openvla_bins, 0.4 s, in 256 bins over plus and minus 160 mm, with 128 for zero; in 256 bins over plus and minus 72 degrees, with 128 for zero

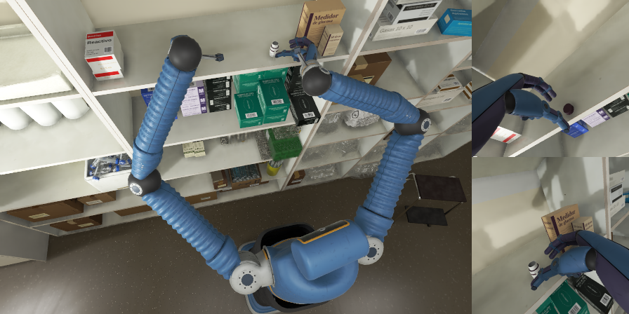R 184 -394 925, -60 -42 68, 72 -66 23, 60, tips 15 4 143, 24 79 142, 6 78 142, -8 31 70. L -167 -327 887, -9 19 98, 30 94 -16, 59, tips 15 -4 143, 24 -78 142, 7 -79 142, -8 -32 70. Camera 2400, 2 -45 -89

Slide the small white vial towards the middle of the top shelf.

127 128 131 128 128 128 130 128 128 128 128 128 128 128 128 128 128 128 128 128 127 132 127 127 129 131 128 128 128 128 128 128 128 128 128 128 128 128
